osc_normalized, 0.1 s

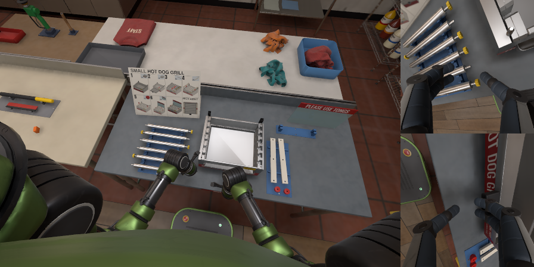R 326 -90 69, 42 0 -91, 91 0 42, 27, tips 0 -23 145, 12 21 146, -12 21 146. L 384 135 114, 43 22 -88, -41 -81 -41, 48, tips 0 33 145, 12 -32 147, -12 -32 147. Base. Camera 95 11 1016, 46 8 -88, 17 -99 0

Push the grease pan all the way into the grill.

[0.022, 0.000, -0.003, 0.000, 0.000, 0.000, 0.56, 0.000, 0.000, 0.000, 0.000, 0.000, 0.000, 0.000, 0.000, 0.000, -0.029, 0.156, -0.003, 0.056, 0.000, -0.108, 0.24, 0.000, 0.000, 0.000, 0.000, 0.000, 0.000, 0.000, 0.000, 0.000, 0.000, 0.000, 0.000]
